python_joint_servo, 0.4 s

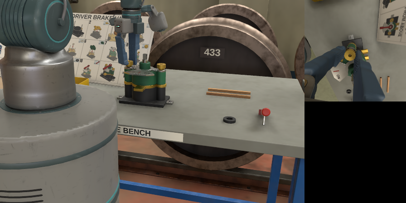R joints 19 28 116 1 36 111, 486 -158 988, 1 1 -100, 76 -65 0, 28. Torso joints 247. Camera -670 -273 1251, 94 3 -33, 4 -100 1
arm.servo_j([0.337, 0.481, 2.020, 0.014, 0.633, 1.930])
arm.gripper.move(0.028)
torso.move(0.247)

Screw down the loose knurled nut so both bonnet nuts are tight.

arm.servo_j([0.353, 0.466, 2.045, 0.002, 0.622, 2.751])
arm.gripper.move(0.016)
